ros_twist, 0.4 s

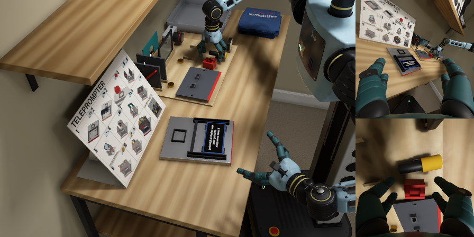R 370 -438 63, 0 -1 -100, -85 53 0, 77, tips 19 -47 131, 19 46 131, -19 46 131, -19 -46 131. L 313 292 215, 48 -85 -20, -68 -51 53, 112, tips 19 66 131, 19 -66 131, -19 -66 131, -19 66 131. Base. Camera 521 958 1024, 1 -72 -69, -100 3 -5

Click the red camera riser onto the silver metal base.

right_twist: {linear: {x: 0.000, y: 0.001, z: -0.037}, angular: {x: 0.00, y: 0.01, z: 0.00}}
right_gripper: {position: 0.063}
right_thumb: {thumb_x: 0.000, thumb_y: 0.016, thumb_z: -0.001}
right_index: {index_x: 0.000, index_y: -0.016, index_z: -0.001}
right_middle: {middle_x: 0.000, middle_y: -0.016, middle_z: -0.001}
right_ring: {ring_x: 0.000, ring_y: 0.017, ring_z: -0.001}
left_twist: {linear: {x: 0.001, y: 0.000, z: 0.000}, angular: {x: 0.00, y: 0.00, z: 0.00}}
left_gripper: {position: 0.112}
left_thumb: {thumb_x: 0.000, thumb_y: 0.000, thumb_z: 0.000}
left_index: {index_x: 0.000, index_y: 0.000, index_z: 0.000}
left_middle: {middle_x: 0.000, middle_y: 0.000, middle_z: 0.000}
left_ring: {ring_x: 0.000, ring_y: 0.000, ring_z: 0.000}
cmd_vel: {linear: {x: 0.000, y: 0.000}, angular: {z: 0.000}}
